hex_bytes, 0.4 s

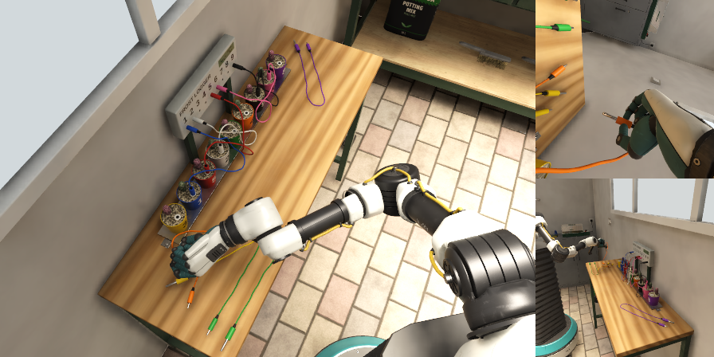R -215 881 324, -87 40 28, -31 0 -95, 2, tips 18 34 106, 19 56 108, 6 46 62, -11 43 55, -22 42 51. Base. Camera 1064, -1 86 51, 100 1 0

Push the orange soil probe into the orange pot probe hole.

8047FA811800800800FFF80080080080080080080080080080080080080080080073D6586DD
